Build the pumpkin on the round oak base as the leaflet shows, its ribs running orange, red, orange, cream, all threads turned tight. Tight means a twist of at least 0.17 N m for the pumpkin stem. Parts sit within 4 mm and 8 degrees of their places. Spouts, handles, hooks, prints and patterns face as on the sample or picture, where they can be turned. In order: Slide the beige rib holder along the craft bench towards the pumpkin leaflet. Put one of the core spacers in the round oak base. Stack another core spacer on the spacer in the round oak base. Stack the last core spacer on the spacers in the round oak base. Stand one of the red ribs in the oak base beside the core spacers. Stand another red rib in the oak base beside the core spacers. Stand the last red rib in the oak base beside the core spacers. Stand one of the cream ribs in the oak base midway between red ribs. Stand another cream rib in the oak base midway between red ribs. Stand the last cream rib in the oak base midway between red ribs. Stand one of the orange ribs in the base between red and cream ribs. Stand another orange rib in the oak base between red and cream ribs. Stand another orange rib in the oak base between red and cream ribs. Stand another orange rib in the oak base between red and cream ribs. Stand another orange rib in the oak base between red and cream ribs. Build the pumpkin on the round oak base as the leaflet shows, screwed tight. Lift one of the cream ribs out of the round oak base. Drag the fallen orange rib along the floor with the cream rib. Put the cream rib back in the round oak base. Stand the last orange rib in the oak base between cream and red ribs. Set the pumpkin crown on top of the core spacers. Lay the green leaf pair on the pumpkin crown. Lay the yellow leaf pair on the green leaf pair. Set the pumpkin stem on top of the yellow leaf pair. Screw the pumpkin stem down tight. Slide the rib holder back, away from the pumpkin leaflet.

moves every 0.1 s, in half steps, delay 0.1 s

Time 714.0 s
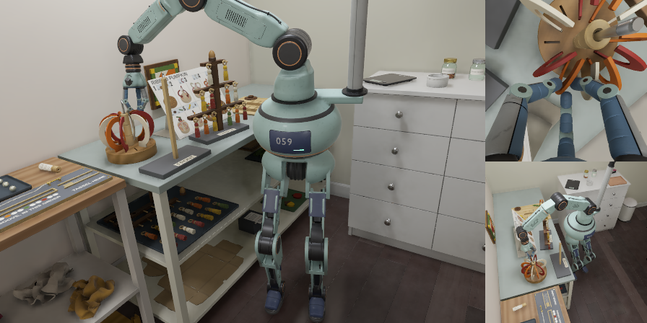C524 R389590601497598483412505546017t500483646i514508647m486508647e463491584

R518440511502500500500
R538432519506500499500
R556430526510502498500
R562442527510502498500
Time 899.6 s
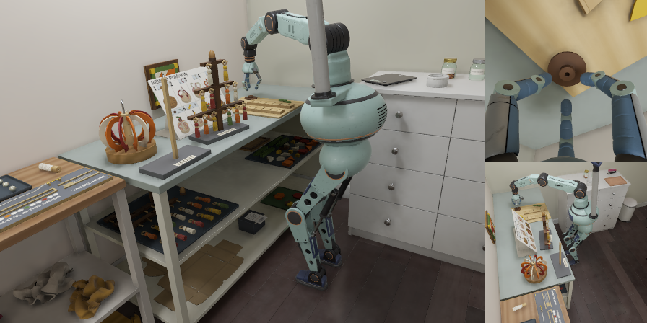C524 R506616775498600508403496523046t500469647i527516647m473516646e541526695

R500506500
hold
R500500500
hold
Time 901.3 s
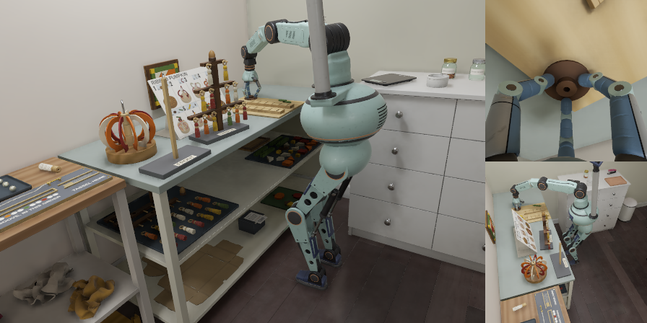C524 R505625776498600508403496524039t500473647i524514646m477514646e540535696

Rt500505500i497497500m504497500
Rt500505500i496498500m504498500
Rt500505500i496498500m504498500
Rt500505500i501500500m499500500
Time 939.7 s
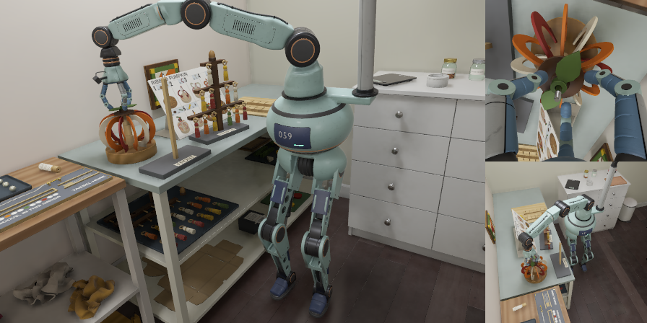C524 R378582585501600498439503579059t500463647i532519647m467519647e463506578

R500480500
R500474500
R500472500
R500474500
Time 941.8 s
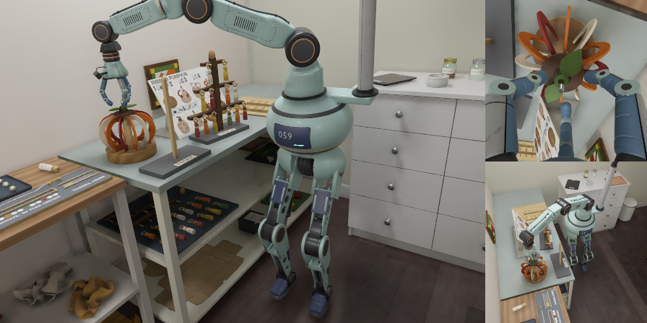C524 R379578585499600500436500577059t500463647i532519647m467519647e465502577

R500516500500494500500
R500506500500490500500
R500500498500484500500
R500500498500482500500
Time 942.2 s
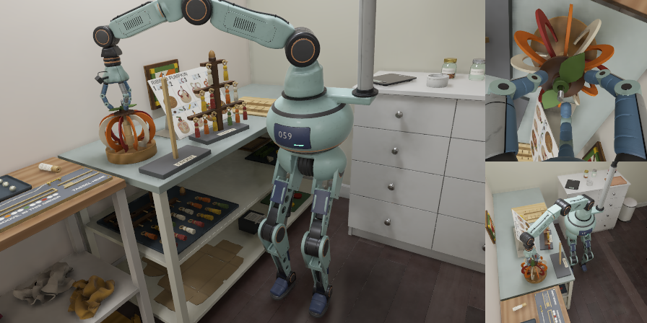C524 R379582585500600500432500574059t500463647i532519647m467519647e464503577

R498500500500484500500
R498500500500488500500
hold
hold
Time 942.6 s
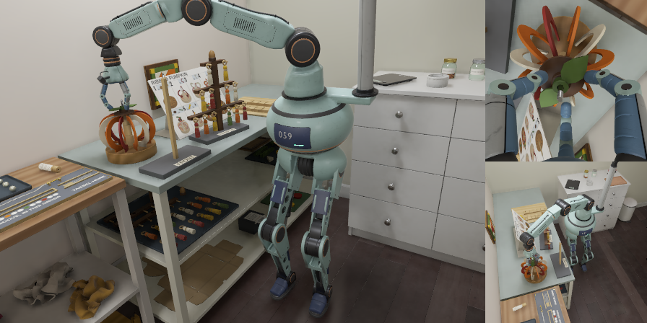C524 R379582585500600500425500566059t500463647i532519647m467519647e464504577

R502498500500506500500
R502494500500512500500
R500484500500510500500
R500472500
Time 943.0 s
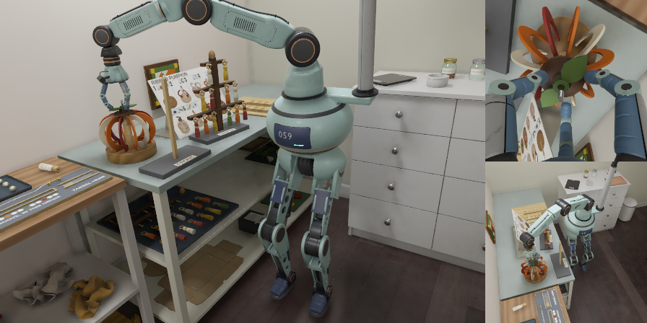C524 R379581585500600500427500569059t500463647i532519647m467519647e464503577

R500466500
R500466502
R500478502
R500492500
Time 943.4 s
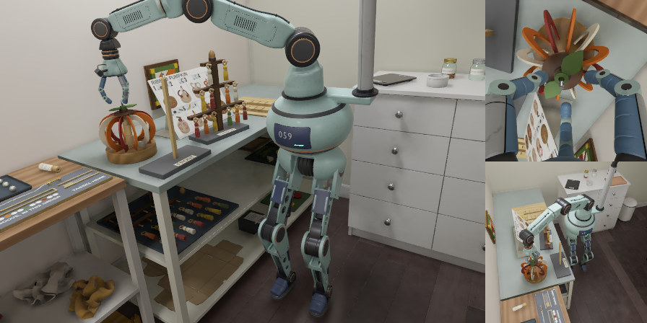C524 R379574585499600500429500570059t500463647i532519647m467519647e465501577

hold
hold
R500502500500504500500
R500504502500508500500
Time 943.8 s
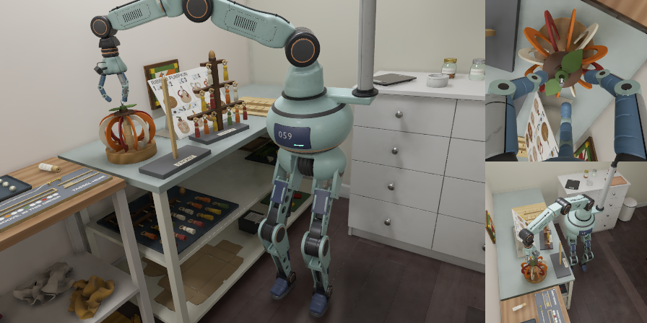C524 R379574585500600500429500570059t500463647i532519647m467519647e465501577

R500504502500510500500
R500506500500510500500
R500510500500508500500
R500514500
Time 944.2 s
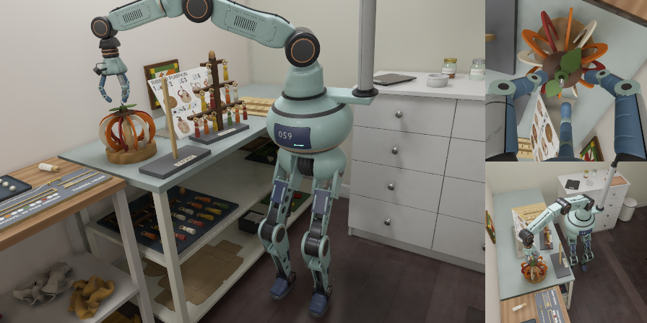C524 R379575585500600500434500575059t500463647i532519647m467519647e465501577

R500518500500502500500
R500522500
R500526500
R500526500
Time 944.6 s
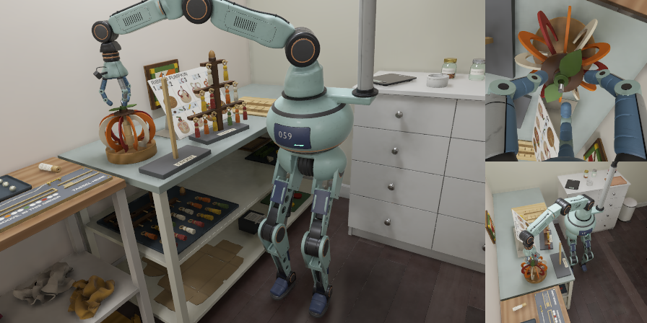C524 R379579585500600500435500576059t500463647i532519647m467519647e464503577

R500516500500496500500
R500506500500490500500
R500500500500484500500
R498500498500482500500
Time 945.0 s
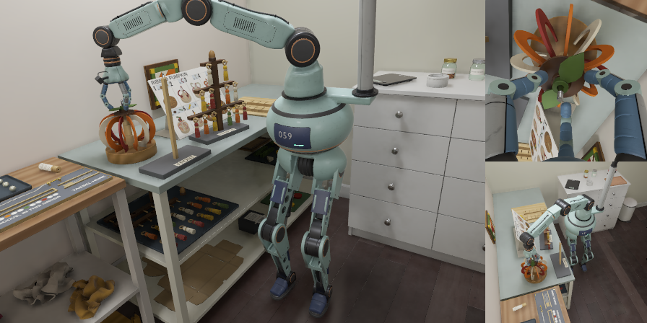C524 R379582585500600500433500574059t500463647i532519647m467519647e464503577

R498500498500486500500
R500500500500490500500
R500498500500494500500
hold
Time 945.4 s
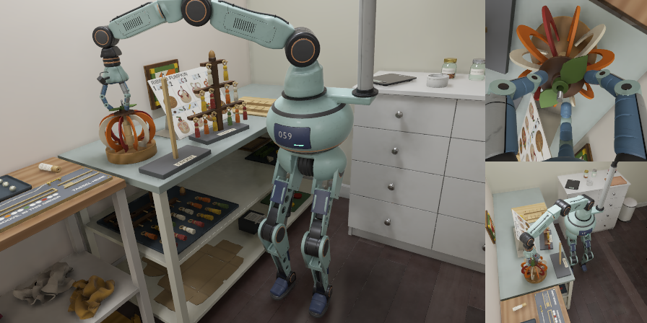C524 R379582585500600500425500566059t500463647i532519647m467519647e464504577

R500498500500506500500
R500494500500512500500
R500484500500510500500
R500474500
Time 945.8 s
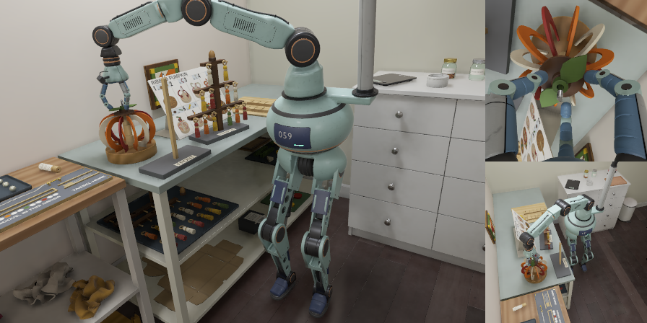C524 R379581585500600500427500569059t500463647i532519647m467519647e464504577

R500466500
R500468500
R500480502
R500492502
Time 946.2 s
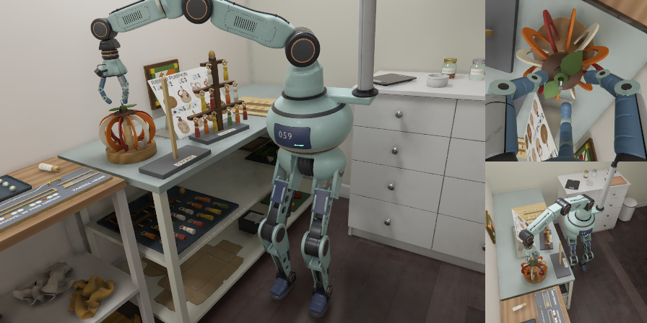C524 R379575585500600500429500570059t500463647i532519647m467519647e465502577

hold
hold
R500502500500504500500
R500504500500508500500
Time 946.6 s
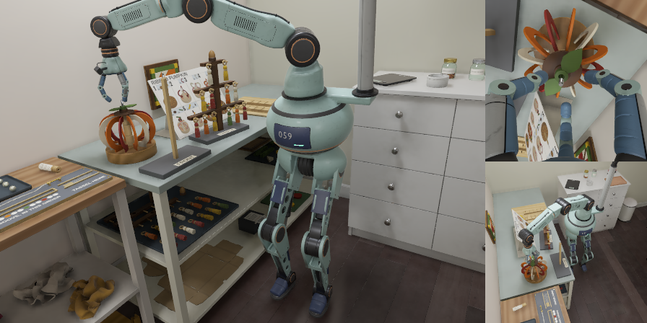C524 R379574585500600500430500571059t500463647i532519647m467519647e465502577

R500504500500510500500
R500504500500512500500
R500508500
R500514500500504500500
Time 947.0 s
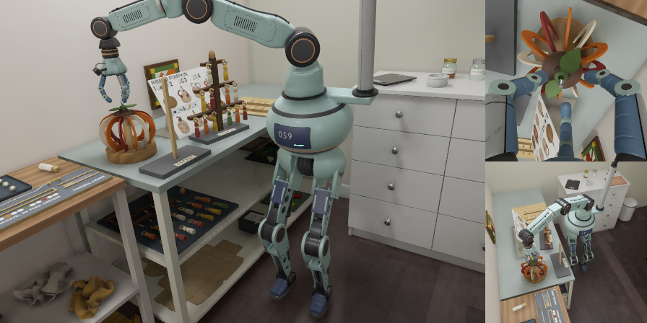C524 R379575585500600500435500576059t500463647i532519647m467519647e465502577

R500518500
R502522500
R502526500
R500526500
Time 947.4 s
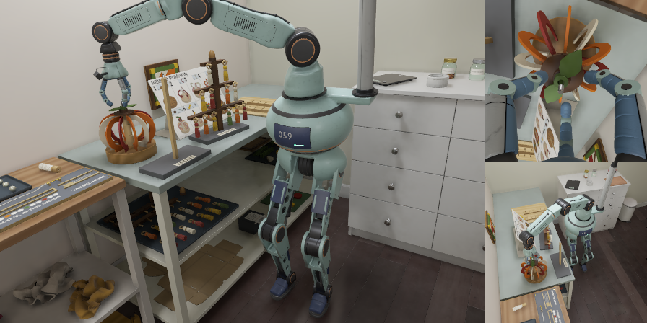C524 R379580585500600500435500576059t500463647i532519647m467519647e464503577

R500516500500496500500
R500506498500490500500
R500500498500486500500
R498500500500484500500
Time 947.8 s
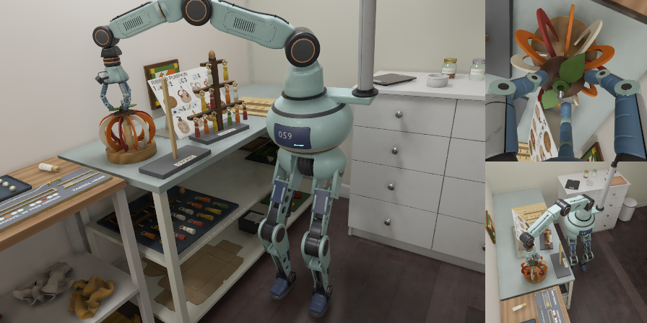C524 R379582585500600500432500573059t500463647i532519647m467519647e464504577

R498500500500486500500
R500500500500490500500
R500498498500494500500
hold
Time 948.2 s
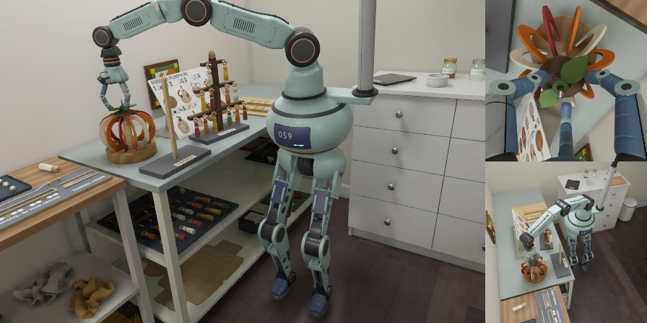C524 R379582585500600500425500566059t500463647i532519647m467519647e464504577

R500498500500506500500
R500494502500512500500
R500484502500510500500
R500474500
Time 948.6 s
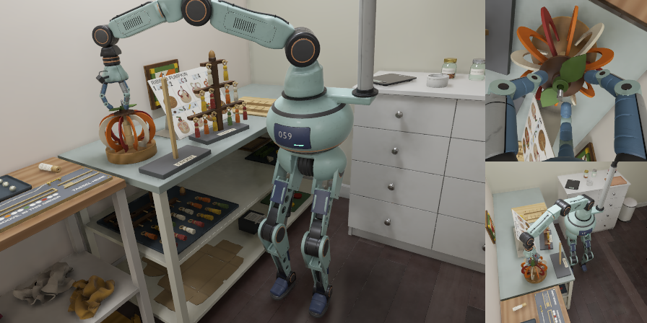C524 R379581585500600500429500570059t500463647i532519647m467519647e464504577

R500466500
R500466500
R500480500
R500492500
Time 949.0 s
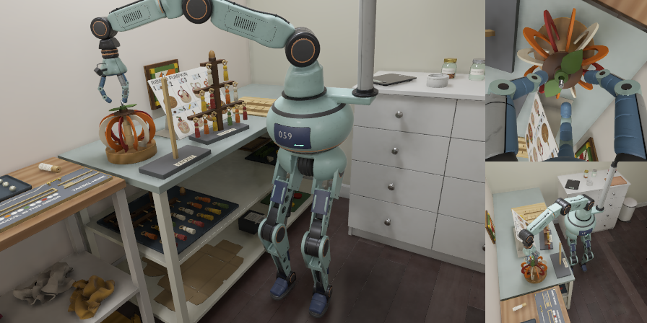C524 R379574585500600500429500571059t500463647i532519647m467519647e465502577

hold
hold
R500504500500506500500
R500506502500512500500
R502510502500512500500
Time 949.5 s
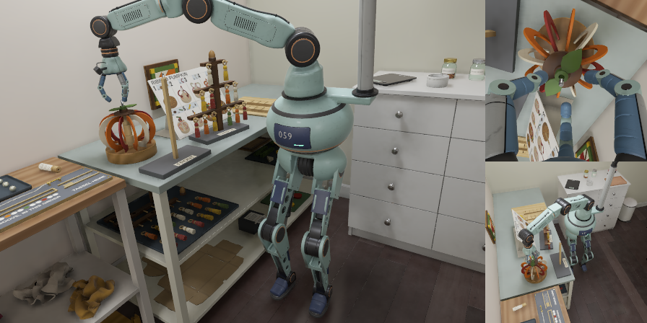C524 R379574585500600500430500572059t500463647i532519647m467519647e465502577

R502516502502508500500
R500520500502504500500
R500522500500502500500
R500526500
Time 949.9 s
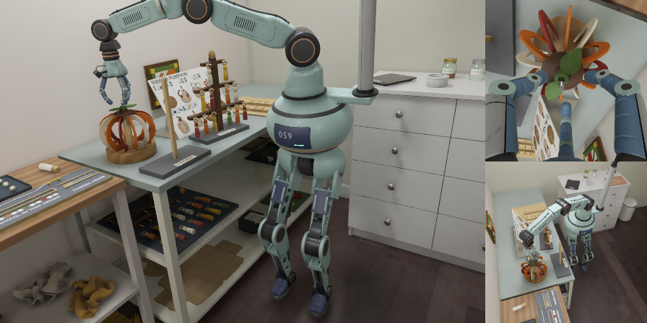C524 R379578585500600501435500576059t500463647i532519647m467519647e464503577

R500526500
R500516500500494500500
R500504498500490500500
R500500498500486500500
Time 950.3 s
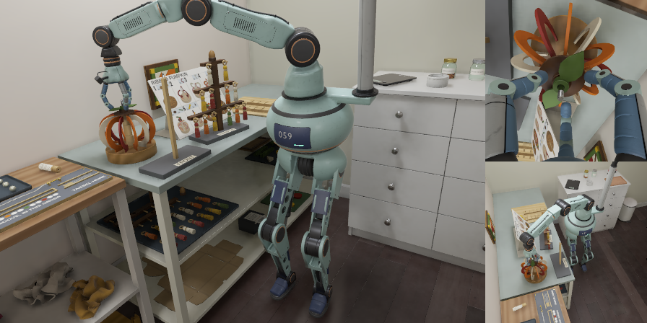C524 R379582585500600500433500575059t500463647i532519647m467519647e464504577

R498500498500482500500
R498500500500484500500
R500500500500490500500
hold
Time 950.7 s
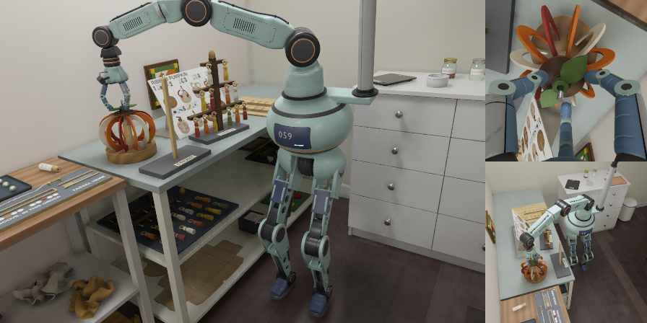C524 R379582585500600500426500567059t500463647i532519647m467519647e464504577

R500498500
R500496500500506500500
R500494500500512500500
R500484500
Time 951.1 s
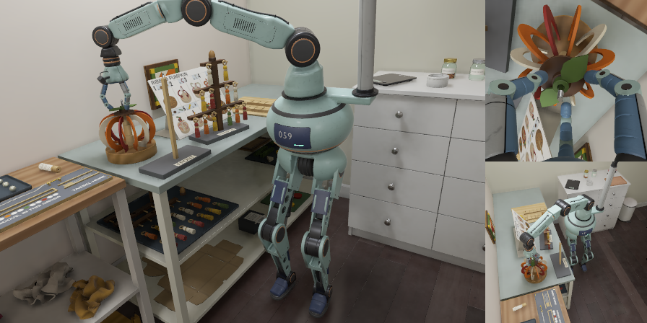C524 R379582585500600500426500567059t500463647i532519647m467519647e464504577

R500474500
R500466500
R500468500
R500480500
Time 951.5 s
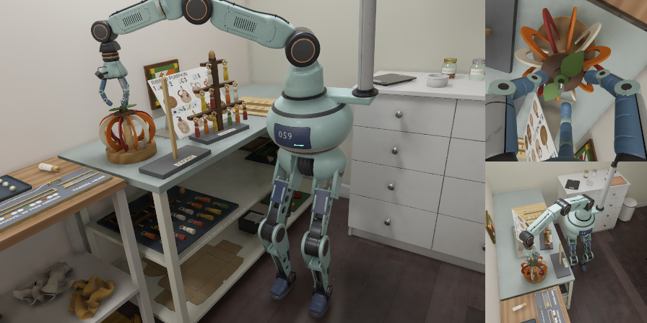C524 R379576585500600500429500570059t500463647i532519647m467519647e464502577

R500492500
hold
hold
R500504502500504500500
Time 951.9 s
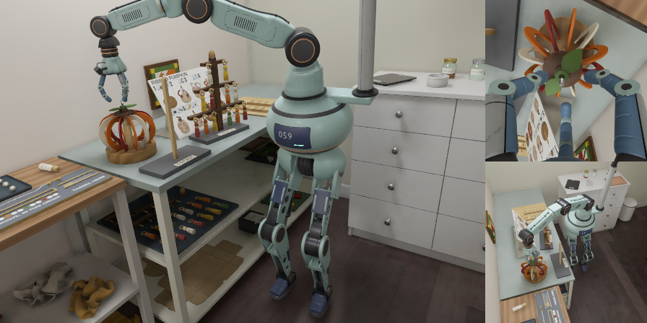C524 R379574585500600500429500570059t500463647i532519647m467519647e465502577

R500508502500506500500
R500512500498504500500
R498514500
R498518500
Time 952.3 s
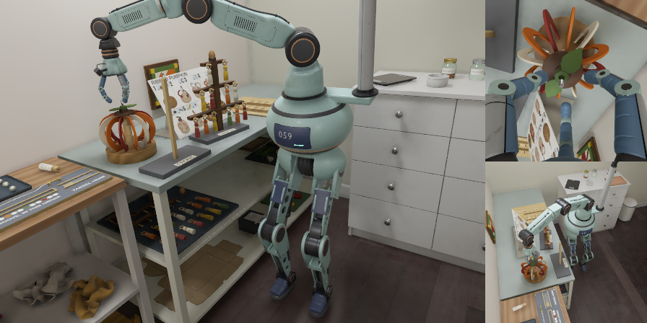C524 R379575585500600500431500572059t500463647i532519647m467519647e465502577

R500522500
R502526500
R500524500
R500516500500496500500
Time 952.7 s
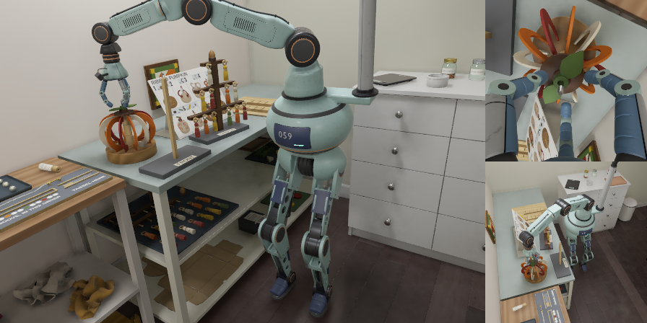C524 R379581585500600500431500572059t500463647i532519647m467519647e464504577

R500506500500492500500
R500500498500488500500
R498498498500486500500
R498498500500484500500
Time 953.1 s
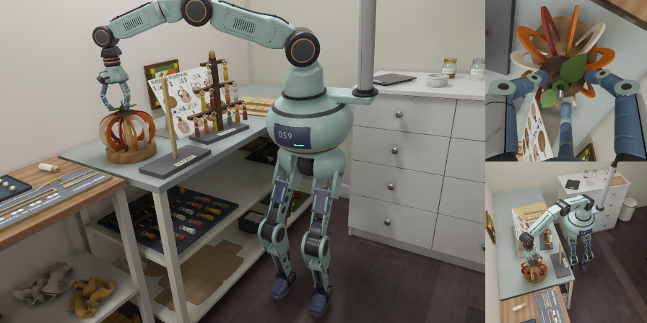C524 R379582585500600500426500567059t500463647i532519647m467519647e463504577

R500500500500484500500
R500500500500488500500
R500500498500490500500
hold
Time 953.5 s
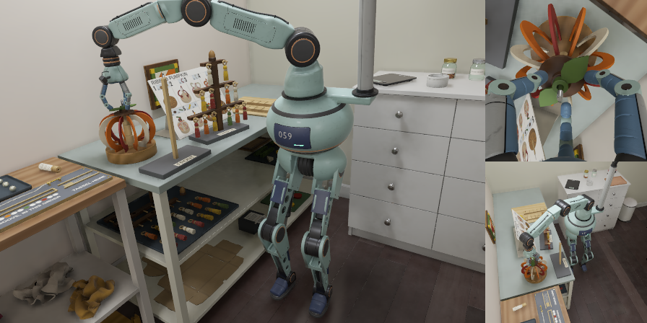C524 R379582585500600500419500559059t500463647i532519647m467519647e463504577

R500500500500500500500
R500498502500508500500
R500494502500514500500
R500484500500510500500
